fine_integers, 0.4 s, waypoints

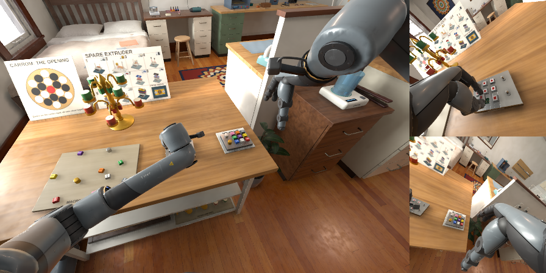R 493 -154 1142, 0 0 -100, 100 0 0, 96, tips 17 -13 122, 29 106 123, 6 107 125, -18 107 121. L 577 164 854, 4 2 -100, -83 -56 -4, 1, tips 18 -33 123, 24 -58 124, 6 -44 72, -13 -40 64. Camera 131 5 1404, 69 5 -72, 7 -100 0
49325,-15399,114174,-22204,-22207,5,9600,1685,-1268,12194,2906,10595,12350,560,10699,12462,-1797,10678,12109,57653,16366,85392,-27415,14615,-394,129,1753,-3291,12332,2445,-5761,12446,560,-4379,7176,-1316,-4016,6375

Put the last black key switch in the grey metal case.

49322,-15385,114179,-22203,-22211,6,9600,1682,-1267,12194,2905,10594,12350,560,10697,12462,-1797,10676,12109,57643,16267,83789,-27289,15229,37,0,1845,-3473,12343,2449,-5519,12406,560,-4376,7214,-1311,-4015,6414
